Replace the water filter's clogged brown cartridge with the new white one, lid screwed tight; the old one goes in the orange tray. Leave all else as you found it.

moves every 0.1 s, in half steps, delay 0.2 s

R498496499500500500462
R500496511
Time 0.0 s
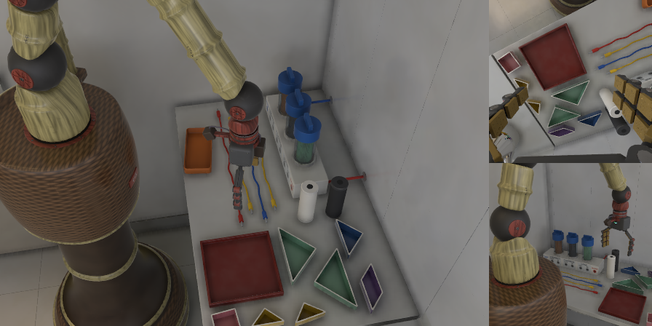C548 R499740448499600501519500598132e436589468

R506498530500502500500
R515498559501512498500
R523498585499526497500
R525496601499538497500
R527496608501550498500
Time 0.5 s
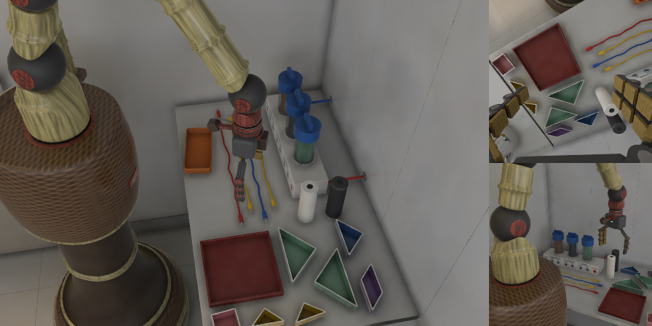C548 R501740456500600500525500597128e437589471

R529496608503556499500
R530496606503558499500
R530496604503560499500
R528498606503560499500
R529496608504560499500
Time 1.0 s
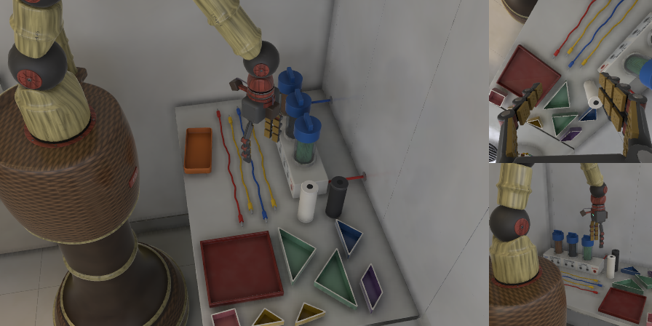C548 R509740484500600499566501575094e440590485

R529496608504558499500
R528496606503558499500
R528496606503558499500
R530496606503560499500
R530496606503560499500
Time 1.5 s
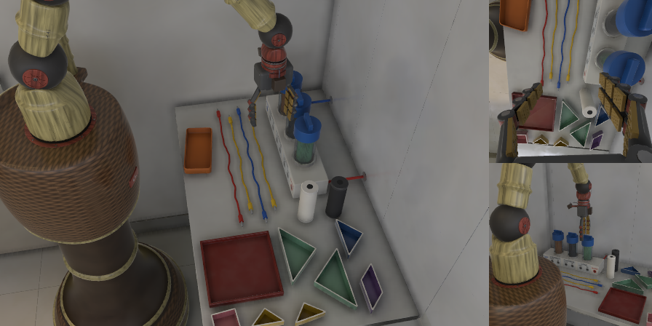C548 R517740509499600499594501535094e445594498

R528496606503560499500
R528494606503558497500
R528496606503558499500
R528496606503560499500
R530496604501560498500
